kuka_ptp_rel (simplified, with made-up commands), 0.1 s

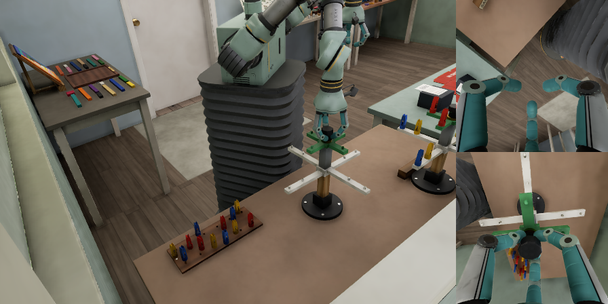R joints 139 -16 144 128 48 46 160, 377 -311 293, 1 -1 -100, 41 -91 1, 18, tips 0 -20 144, 14 4 143, -9 13 143. L joints 124 44 -96 127 -95 109 -88, 350 178 414, 0 0 -100, -70 -71 0, 38, tips 0 27 132, 23 -13 132, -23 -13 132. Torso joints 415. Base. Camera 528 -1191 829, -41 72 -55, 90 43 -10

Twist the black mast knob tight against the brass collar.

R: PTP_REL {A1 -0.09, A2 0.01, A3 -0.01, A4 -0.24, A5 -0.70, A6 0.34, A7 -0.13}
R: GRIP(2.9)
R: SET_thumb({thumb_x 0.0, thumb_y -10.0, thumb_z 6.0})
R: SET_index({index_x 10.9, index_y 4.9, index_z 8.9})
R: SET_middle({middle_x -11.0, middle_y 6.9, middle_z 9.9})
L: GRIP(37.6)
